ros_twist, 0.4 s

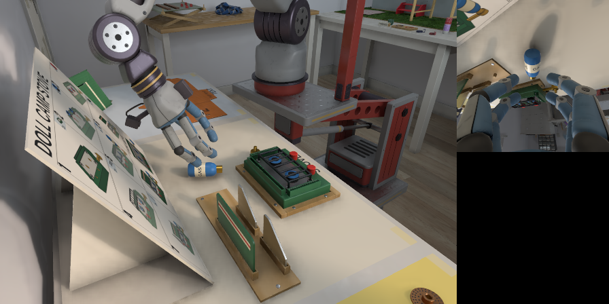R 725 253 66, -45 29 -85, -54 -84 0, 44, tips 18 -30 146, 18 30 146, -18 30 146, -18 -30 146. Base. Camera 985 760 393, -46 -73 -51, -84 55 -4

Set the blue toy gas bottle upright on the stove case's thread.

twist: {linear: {x: 0.001, y: 0.001, z: -0.028}, angular: {x: 0.00, y: 0.02, z: -0.01}}
gripper: {position: 0.044}
thumb: {thumb_x: 0.000, thumb_y: 0.000, thumb_z: 0.000}
index: {index_x: 0.000, index_y: 0.000, index_z: 0.000}
middle: {middle_x: 0.000, middle_y: 0.000, middle_z: 0.000}
ring: {ring_x: 0.000, ring_y: 0.000, ring_z: 0.000}
cmd_vel: {linear: {x: 0.000, y: 0.000}, angular: {z: 0.000}}
